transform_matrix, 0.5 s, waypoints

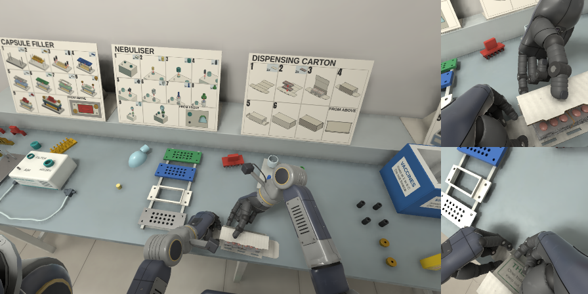R 343 3 870, -76 44 -48, 62 27 -74, 47, tips 15 4 124, 15 88 125, 6 43 74, -10 40 66, -22 39 60. L 336 48 817, -2 -41 -91, -100 6 -1, 15, tips 16 -26 124, 15 -69 126, 6 -44 74, -10 -40 66, -21 -39 60. Base. Camera 110 9 1512, 65 8 -76, 13 -99 0
right matrix: 0.198 0.618 -0.761 0.343 0.857 0.267 0.440 0.003 0.476 -0.739 -0.477 0.870; gripper: 0.047; thumb: 0.015 0.004 0.124; index: 0.015 0.088 0.125; middle: 0.006 0.043 0.074; ring: -0.010 0.040 0.066; little: -0.022 0.039 0.060
left matrix: -0.060 -0.998 -0.019 0.336 -0.909 0.063 -0.412 0.048 0.412 -0.007 -0.911 0.817; gripper: 0.015; thumb: 0.016 -0.026 0.124; index: 0.015 -0.069 0.126; middle: 0.006 -0.044 0.074; ring: -0.010 -0.040 0.066; little: -0.021 -0.039 0.060
base: 0.000 0.000 0.000

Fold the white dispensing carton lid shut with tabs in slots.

right matrix: 0.073 0.927 -0.368 0.327 0.823 0.153 0.548 0.006 0.564 -0.343 -0.751 0.855; gripper: 0.039; thumb: 0.015 0.012 0.124; index: 0.016 0.084 0.126; middle: 0.006 0.043 0.072; ring: -0.010 0.040 0.064; little: -0.021 0.039 0.058
left matrix: -0.062 -0.998 -0.024 0.331 -0.911 0.067 -0.406 0.047 0.407 -0.003 -0.914 0.807; gripper: 0.023; thumb: 0.006 -0.015 0.125; index: 0.016 -0.065 0.126; little: -0.021 -0.039 0.059
